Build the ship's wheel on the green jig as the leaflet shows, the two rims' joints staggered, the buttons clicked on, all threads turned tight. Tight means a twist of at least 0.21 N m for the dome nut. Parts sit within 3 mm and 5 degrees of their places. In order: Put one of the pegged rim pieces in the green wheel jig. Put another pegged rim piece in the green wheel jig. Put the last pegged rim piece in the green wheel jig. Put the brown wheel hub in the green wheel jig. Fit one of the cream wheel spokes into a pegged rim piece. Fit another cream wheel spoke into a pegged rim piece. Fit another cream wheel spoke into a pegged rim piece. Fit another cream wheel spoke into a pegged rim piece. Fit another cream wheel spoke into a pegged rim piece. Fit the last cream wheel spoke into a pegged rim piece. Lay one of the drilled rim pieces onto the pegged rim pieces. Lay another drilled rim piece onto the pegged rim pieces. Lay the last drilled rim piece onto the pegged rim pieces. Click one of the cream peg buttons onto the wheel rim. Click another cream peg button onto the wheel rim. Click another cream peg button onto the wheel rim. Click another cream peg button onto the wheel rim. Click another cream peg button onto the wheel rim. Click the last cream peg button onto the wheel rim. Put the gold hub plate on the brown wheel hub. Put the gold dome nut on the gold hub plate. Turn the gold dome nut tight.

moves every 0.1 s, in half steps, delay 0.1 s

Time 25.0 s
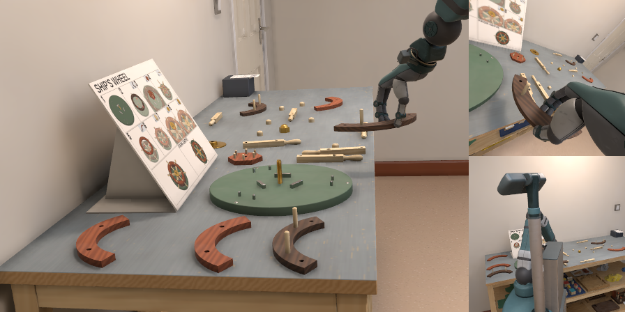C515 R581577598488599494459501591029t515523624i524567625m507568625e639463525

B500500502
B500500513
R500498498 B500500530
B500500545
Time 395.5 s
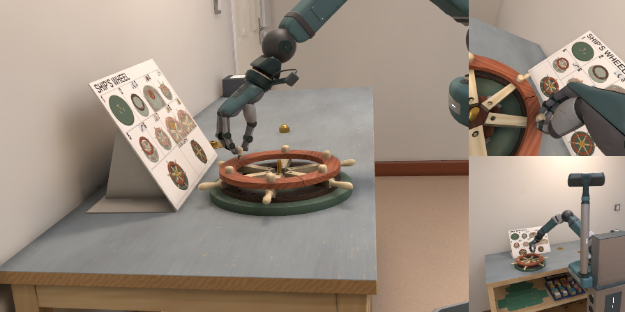C515 R495583587500600500405500469010t514535624i524560625m506558625e592483622

hold
hold
R500500502
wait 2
R500500500
hold
R500504500500502498500
R500508502
R499510502
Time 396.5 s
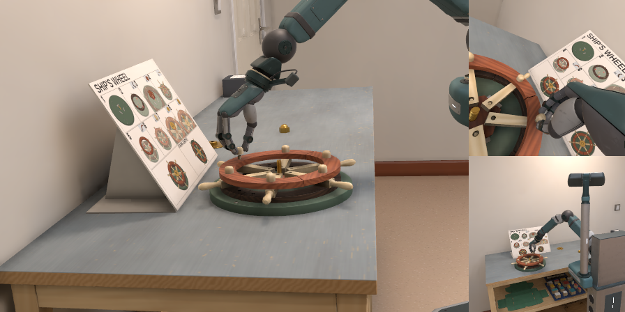C515 R495584587501600500405501470010t514535624i524560625m506558625e592484622

R498508500
R500506500
hold
hold
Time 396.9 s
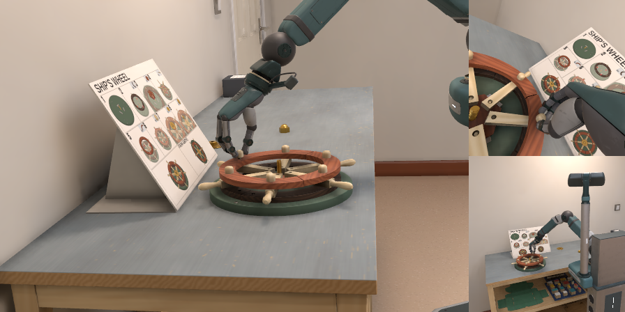C515 R495585587501600500405501470010t514535624i524560625m506558625e591484622

hold
R500500500t501504499i499497499m500498499
Rt500499500i500499500m500499500
Rt500498500i500502500m500502500
Rt500496500i500505500m500505500
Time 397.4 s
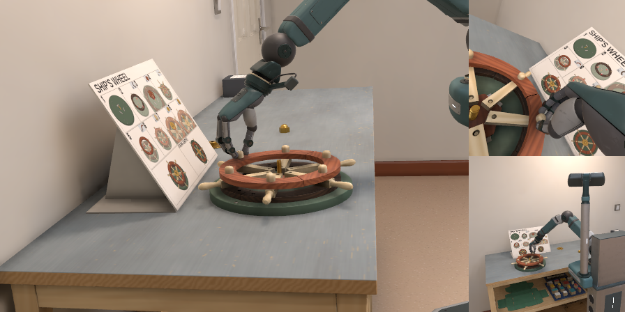C515 R495586587501600500405501470011t514534624i524560626m506558625e591485622

Rt500495500i500506500m500508500
Rt501496500
Ri500501500m500503500
hold
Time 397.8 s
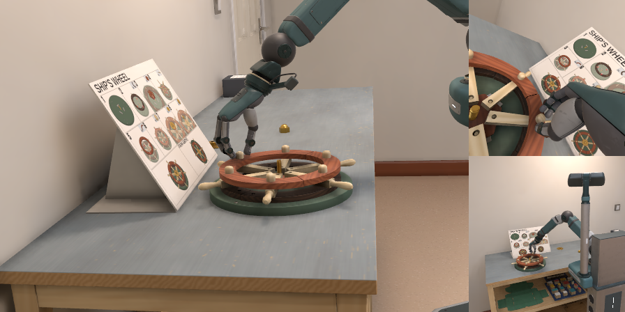C515 R495586587501600500405501470022t514529624i524566626m506565626e591485622

R500494500
R500484500
R496480499
R488484495
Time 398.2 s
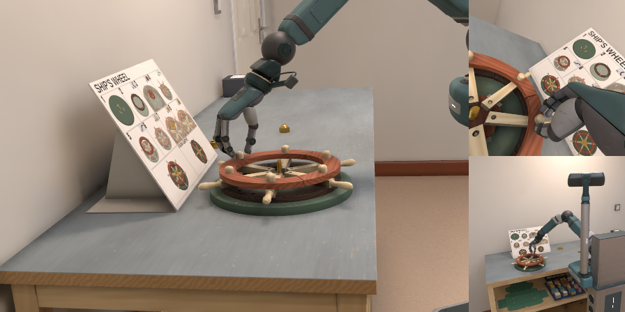C515 R495584587501600500405501470023t515528624i524566626m506566626e592484622

R482492492
R479498491
R482502492
R491510496
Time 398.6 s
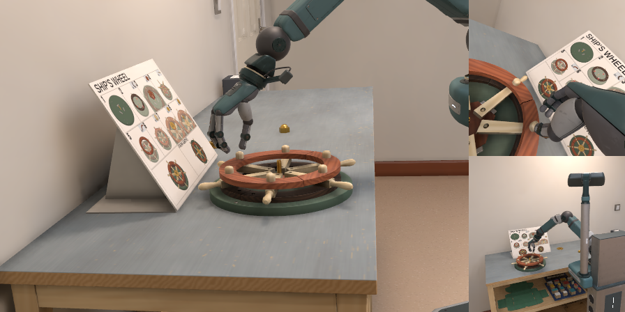C515 R491582586501600500405501470023t515528624i524566626m506566626e591486621

R498512499
R500514500
R500520500
R500524500t500501500
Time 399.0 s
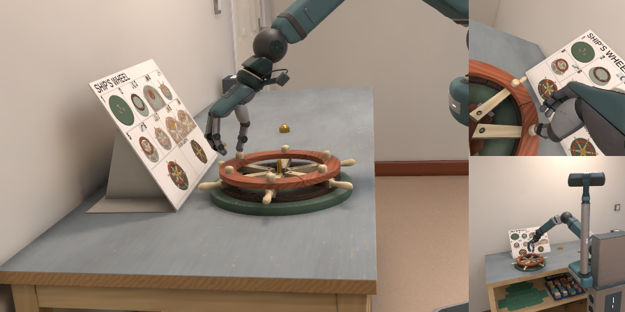C515 R490583585501600500405501470023t515527624i524566626m506566626e589487621

R502526501
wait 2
Rt501500501
hold
R500526500
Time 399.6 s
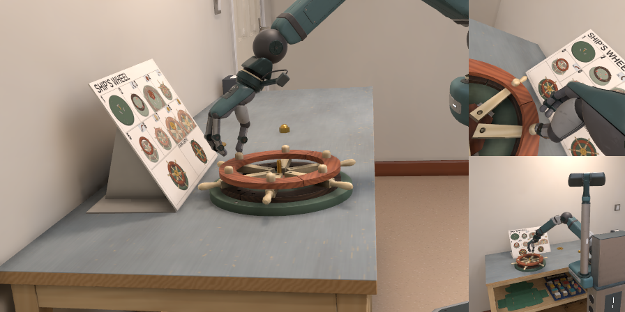C515 R490583585501600500405501470022t515529624i524566626m506566626e589488621

hold
R500508502t501494501i500505500m500505500
R500478502500500500500t501493501
R500446500t501491501i500504500
R502424501t500497500
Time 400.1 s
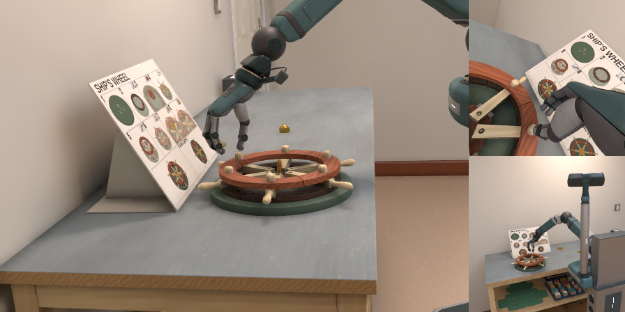C515 R490580585502600500405502470031t516524625i524570626m506570626e590487621

R502442501
R500474500t499502500
hold
R500498500
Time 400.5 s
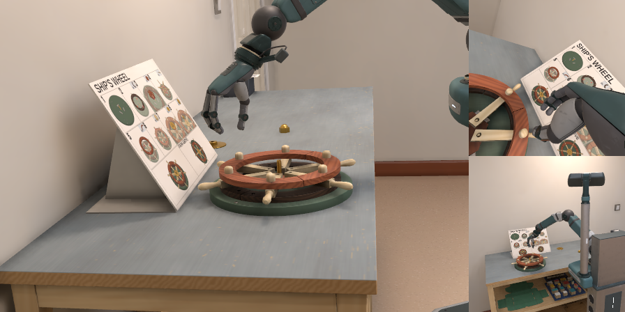C515 R490571586501600500405501470033t515523625i524570626m506571626e593482622

hold
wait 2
R498500500
hold
hold
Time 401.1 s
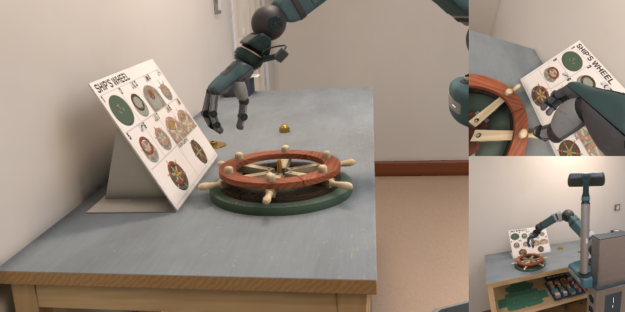C515 R490570586501600500405501470032t515523625i524570626m506571626e593482622

hold
Rt500499499i499502500m500499499
Rt500491501i498510502m499491494
Rt500479501i496523501m498480479
Rt501471500i494528499m499475461
Rt500473497i494524496m501483459
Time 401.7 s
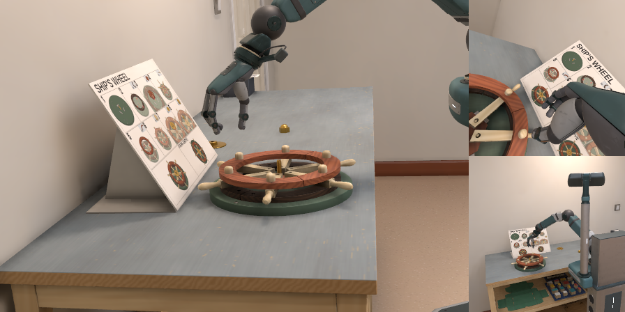C515 R490571586501600500405501470041t515515626i522581627m505560618e593482622

Rt500483497i495514497m501495475
Rm501498490
Rm500500494
hold
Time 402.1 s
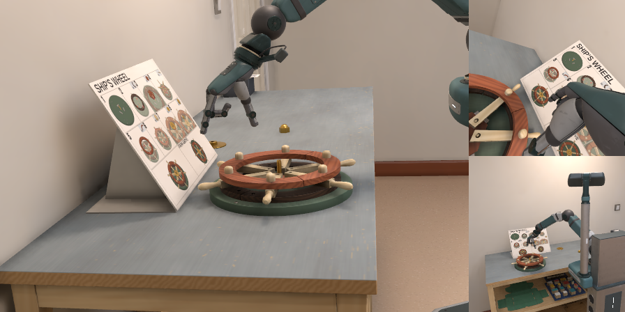C515 R490570586501600500405501470071t515489623i516605624m506544579e593482622

R500502506t500505501i500490502m500500497
R504510540500506500500t500511501i500482498
R510520580500512500500t500514501
R514526604500516500500t500512497i500487489
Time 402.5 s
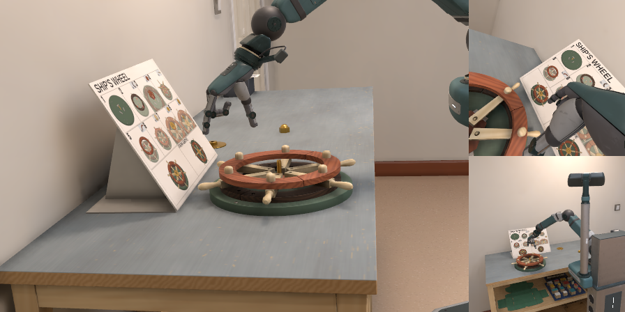C515 R490571589501600500404501472062t515493624i515595625m506543574e593482624

R515528608500518500500t500511492i501488485
R515528610500518500500t501513483i501489487
R516530612500518500500t501510485i500497493
R514528612500518500500t500509490i500498498
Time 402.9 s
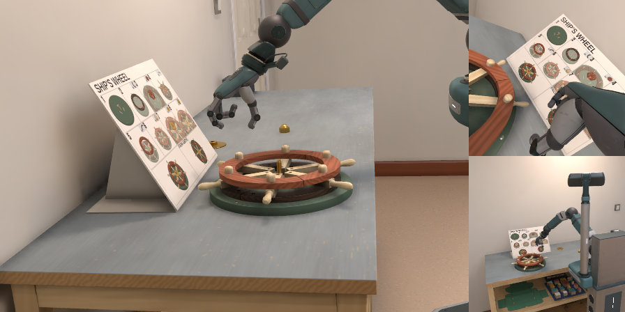C515 R494578613501600500401501486032t516513613i516576609m506543574e595478634

R514530612500518500500t500504496
R514530614502518500500t499500500
R514528614500520500500t500503499i501495499m500500499
R514528614500520500500t500501500i500499500m500501500
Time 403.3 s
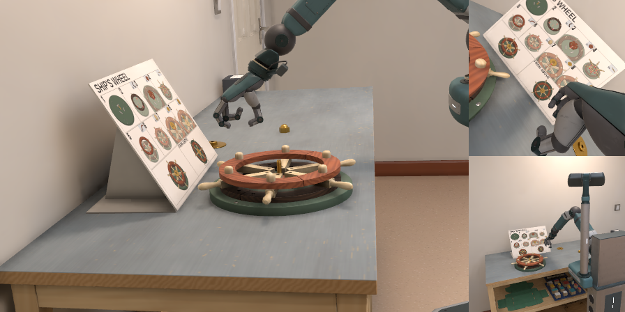C515 R496583633501600500400501498027t516518607i516575608m506543574e595477640

R516530613500520500500m500501500
R514528614500520500500m500500501
R512528614502520500500
R497526610502518501500
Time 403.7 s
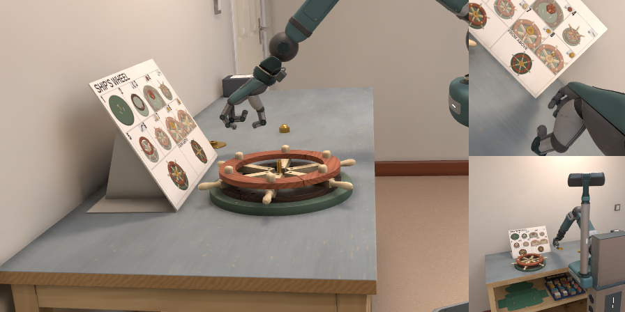C515 R499589656501600499401501513025t516519607i516574608m506544574e594479649

R475524603500516502500
R441516583500512500500
R417510562
R413504541
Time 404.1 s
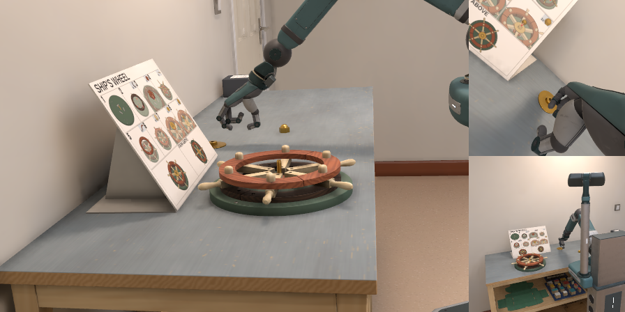C515 R494594676500600499403500524025t516519607i516574608m506544575e589486657

R425500523500500502500
R448498513
R467498508
R483498504
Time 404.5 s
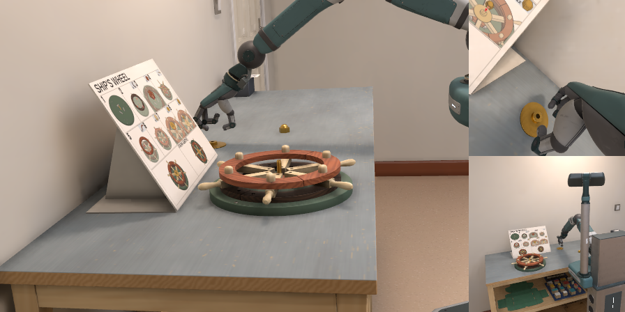C515 R478595683501600500403501525025t516519607i516574608m506544575e581498660

R490500501
hold
hold
hold
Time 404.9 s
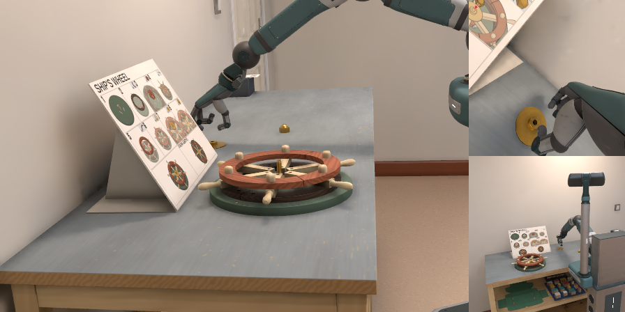C515 R476595683500600500403500525025t516519607i516574608m506544575e580500660

R500522500
R500544498
R499548496
R500532498
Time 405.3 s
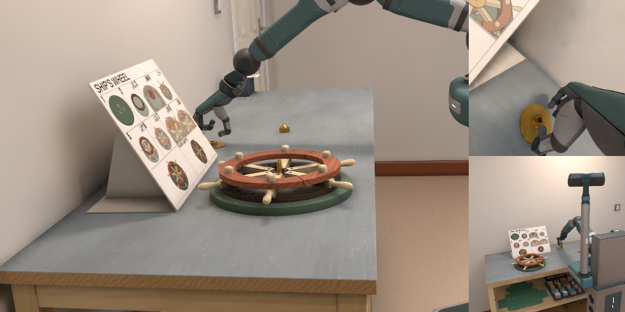C515 R476601683500600500403500525025t516519607i516574608m506544575e579503660

R502520500
R500514500
R500510500
hold
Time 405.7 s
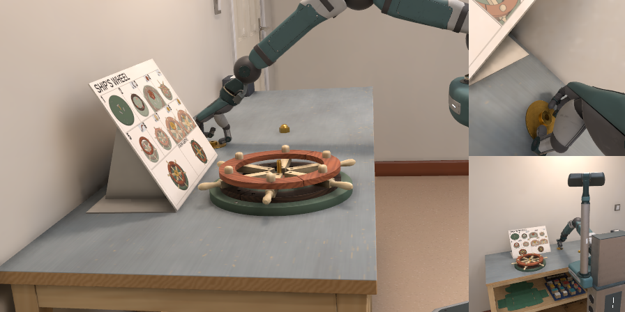C515 R476605683500600500403500525025t516519607i516574608m506544575e577506661

R500502500
hold
hold
Rt501505499i501495500
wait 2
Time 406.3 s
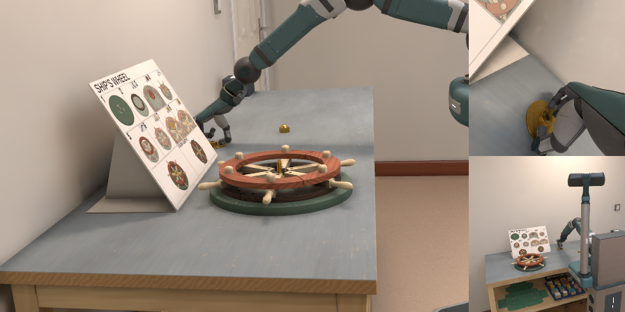C515 R476605683500600500403500525024t516520607i517573607m506544575e577506661

Rt500502500i500495500
Rt500502500
Rt500502500i500496500
Rt500503500i500496500
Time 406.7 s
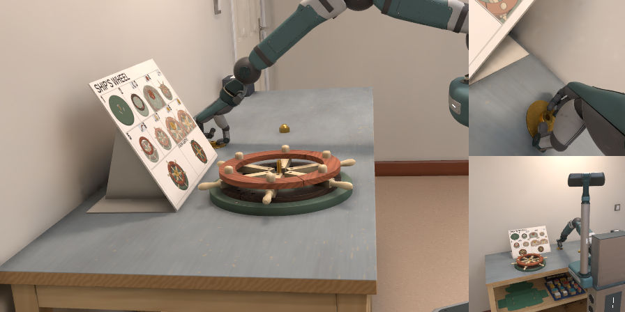C515 R476605683500600500403500525016t517524606i517567607m506544575e577506661

Rt500498500i501496500
Ri501496501
Rt500499500i500500501
Rt501504499i500499499m500500499
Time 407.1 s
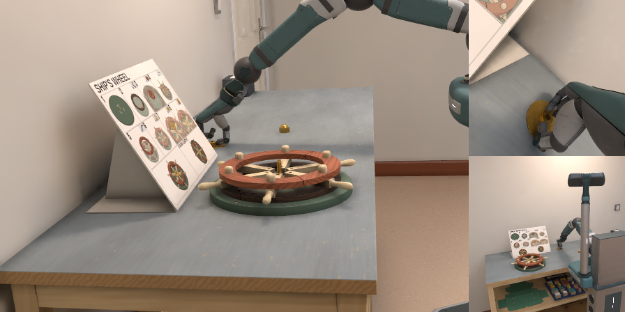C515 R476605683500600500403500525014t517524606i518563607m506544575e577506661

Rt501507499i500497498m500500497
R500496500t501508498i501495497
R500464500t500506498m500500497
R500428500t500507497i501493497m500500497
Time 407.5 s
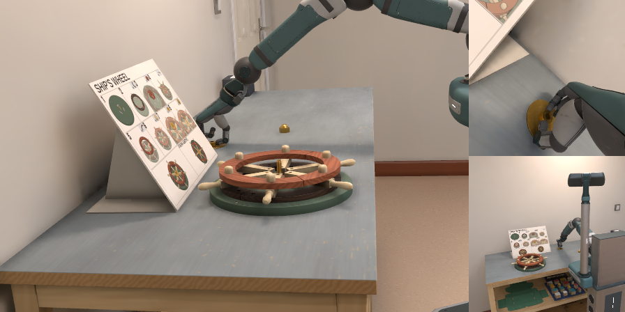C515 R476605683500600500403500525011t517527606i518563607m506544572e577506661

R502400500i501492497m500500497
R504394493t500506497m500500497
R510402473500496500500i501492497m500500497
R516416449500492500500
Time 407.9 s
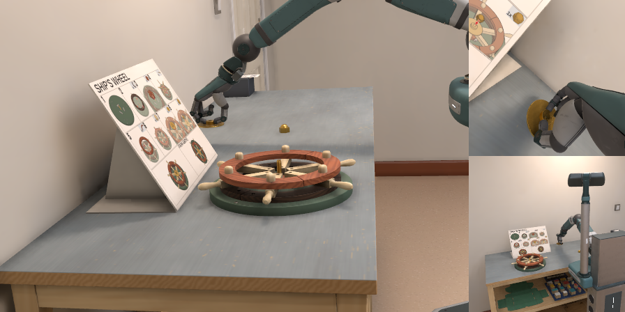C515 R476587682500600500403500525010t517528607i518563608m506544569e582496659

R526444423500488500500m500500497
R532470407500486498500
R535490400500486498500m500500497
R534496397500484500500
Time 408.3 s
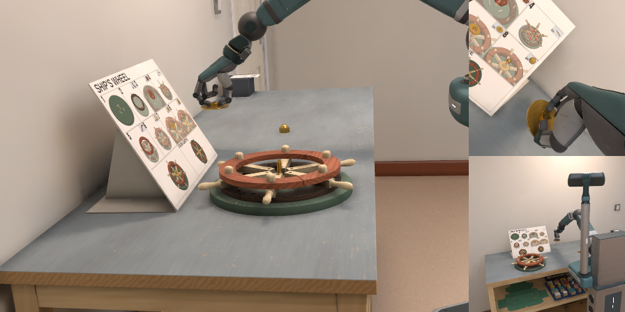C515 R481574668500600500401500517010t517528607i518563608m506544565e589485653

R534500397500484500500
R536500396500484498500m500501499
R535500394500482498500
R533498395500482500500
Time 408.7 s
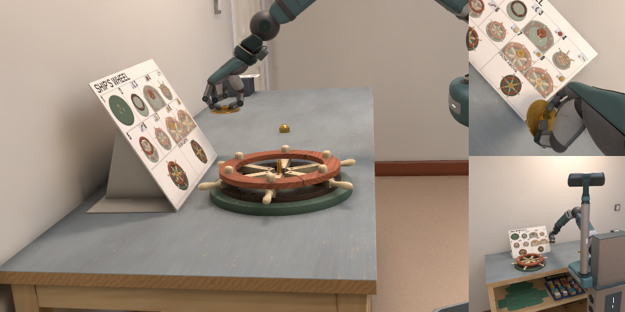C515 R488574647500600500400500506010t517528607i518563608m506544563e594478645

R535498394500482500500
R535498394500482500500
R535500394500482500500
R535498394500482498500
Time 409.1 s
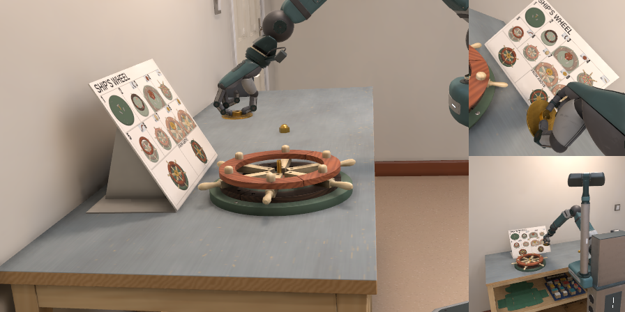C515 R496574625500600500400500492011t517528607i518563608m506545563e599474637

R535500394500480498500
R535498394500480500500
R537498394500480500500
R537498394498480500500
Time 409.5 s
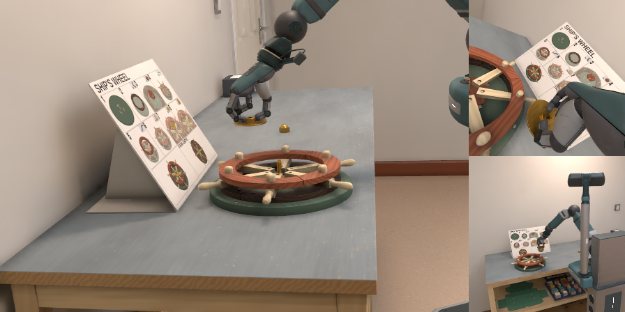C515 R503574604500600500403500478011t517528607i518563608m506545563e602473630

R535500394498480500500
R535502394500480498500
R536508398500482498500
R532516407498484500500
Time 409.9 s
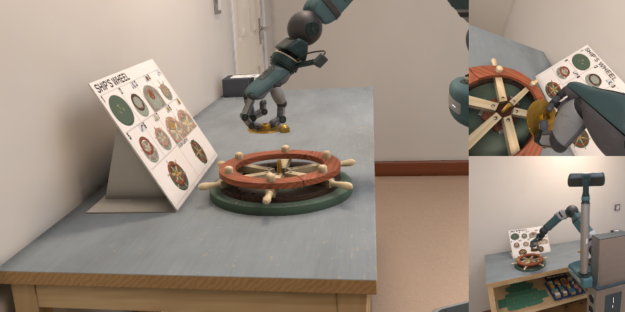C515 R510574582500600500407500464011t517528607i518563608m506545563e604473622

R522534439498488500500
R511546470
R504542491
R501526498
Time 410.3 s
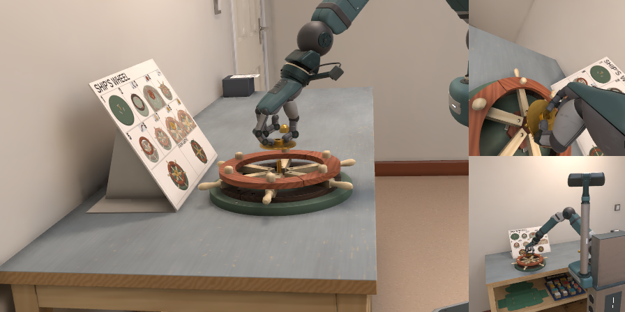C515 R515581569500600500410500456011t517528607i518563608m506545563e603476616

R502512500
R502506500
R500504500
hold
